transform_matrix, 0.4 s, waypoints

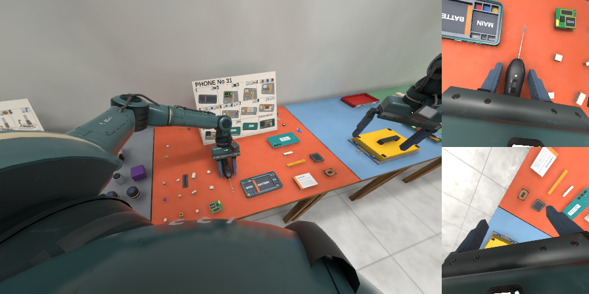R 616 -234 234, 0 0 -100, 0 100 0, 110. L 421 177 16, -40 -35 -85, -66 75 0, 48. Base. Head 28 47. Camera 99 38 548, 60 32 -73, 47 -88 0
right matrix: -1.000 0.000 -0.002 0.616 0.000 1.000 -0.004 -0.234 0.002 -0.004 -1.000 0.234; gripper: 0.110
left matrix: -0.641 -0.657 -0.398 0.421 -0.556 0.754 -0.349 0.177 0.529 -0.002 -0.849 0.016; gripper: 0.048
base: 0.000 0.000 0.000
head: 0.493 0.820

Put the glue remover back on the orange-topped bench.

right matrix: -1.000 0.000 0.000 0.616 0.000 1.000 0.002 -0.234 0.000 0.002 -1.000 0.234
left matrix: -0.730 -0.657 -0.189 0.420 -0.637 0.754 -0.161 0.177 0.249 0.003 -0.969 0.016
